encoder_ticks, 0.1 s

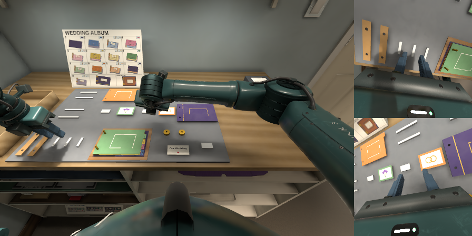R joints 84 4 -90 86 -132 76 92, 544 96 79, 60 16 -78, -2 -98 -21, 50. L joints 107 88 -108 113 -91 75 26, 410 414 72, 22 -8 -97, 1 -100 8, 31. Torso joints 343. Base. Head 0 44. Camera 112 0 435, 72 0 -69, 0 -100 0
3008,2094,1023,3030,545,2910,3098,50,3261,3044,821,3330,1009,2901,2345,31,343,0,0,2048,2049,2547

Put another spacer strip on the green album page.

3014,2104,1019,2941,563,2835,3027,50,3322,3004,750,3201,1042,2979,2243,31,343,0,0,2048,2047,2548
